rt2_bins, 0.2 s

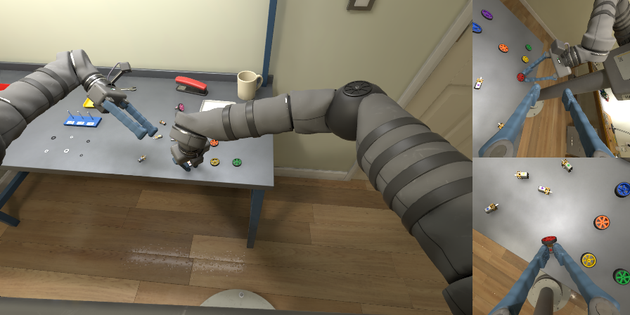R 523 171 16, 28 21 -94, 59 -81 0, 10. L 532 276 160, -47 -74 -49, -76 4 65, 50. Camera 95 3 619, 61 2 -79, 4 -100 0

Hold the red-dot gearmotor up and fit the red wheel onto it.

0 128 128 128 128 128 128 202 128 128 128 128 128 128 153
